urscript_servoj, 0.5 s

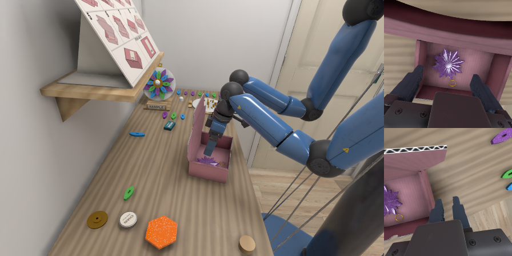R joints -6 0 114 -9 -103 6, 464 -210 116, 19 -14 -97, -7 -99 12, 21. L joints -33 14 96 -6 -100 28, 488 -26 113, 20 -1 -98, -6 -100 0, 94. Torso joints 717. Base. Camera 466 617 576, 13 -84 -53, -98 -20 7
servoj([-0.1048, 0.0008, 1.9884, -0.1606, -1.8062, 0.1132]) # right
rq_move(199) # right
servoj([-0.5793, 0.2446, 1.6768, -0.0971, -1.7466, 0.4913]) # left
rq_move(0) # left
set_torso([0.717])
set_base([0.000, 0.000, 0.0000])

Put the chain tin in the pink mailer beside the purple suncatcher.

servoj([-0.1025, 0.0001, 1.9896, -0.1593, -1.8065, 0.1113]) # right
servoj([-0.3014, 0.0887, 1.9131, -0.0409, -1.7859, 0.1689]) # left
rq_move(44) # left
set_base([0.000, 0.000, 0.0002])
